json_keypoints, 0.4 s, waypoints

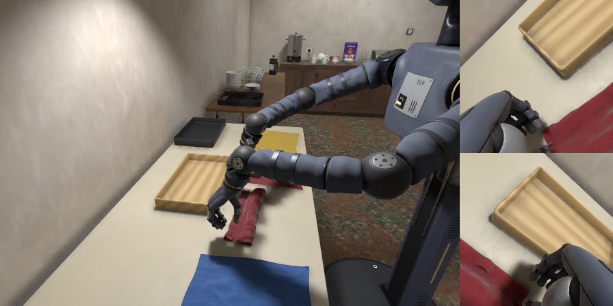R 619 -57 874, -29 5 -96, 94 -17 -29, 24, tips 15 27 124, 21 66 126, 4 66 125, -12 67 122, -28 69 109. L 664 168 871, -28 7 -96, -93 23 29, 24, tips 15 -27 124, 21 -67 125, 4 -67 125, -12 -67 121, -27 -69 109. Base. Camera 654 808 1409, 1 -90 -44, -100 -1 -1
{"right": {"points": [654.1, -62.6, 989.0, 598.7, -52.8, 880.8, 640.0, -60.2, 867.9], "thumb": [15.4, 27.4, 124.3], "index": [21.2, 66.3, 125.8], "middle": [3.9, 66.5, 125.2], "ring": [-12.5, 66.8, 121.8], "little": [-27.7, 69.2, 108.9]}, "left": {"points": [697.1, 159.1, 985.6, 643.4, 172.6, 876.9, 684.5, 162.5, 864.2], "thumb": [15.0, -27.4, 124.2], "index": [20.7, -66.5, 125.1], "middle": [4.2, -66.6, 125.3], "ring": [-12.4, -66.5, 121.2], "little": [-27.3, -69.3, 108.8]}, "base": [0.0, 0.0, 0.000]}

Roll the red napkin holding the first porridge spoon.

{"right": {"points": [649.6, -61.5, 996.9, 598.4, -52.0, 886.6, 640.3, -59.6, 875.3], "thumb": [15.3, 27.2, 124.6], "index": [21.2, 66.8, 125.8], "middle": [4.5, 67.1, 125.2], "ring": [-12.5, 67.0, 121.8], "little": [-27.9, 70.1, 109.5]}, "left": {"points": [693.8, 160.3, 992.1, 643.0, 173.1, 881.9, 684.4, 162.9, 870.5], "thumb": [15.0, -27.1, 124.5], "index": [20.7, -66.5, 125.4], "middle": [4.2, -67.2, 125.4], "ring": [-12.3, -66.6, 121.2], "little": [-27.2, -69.3, 108.7]}}
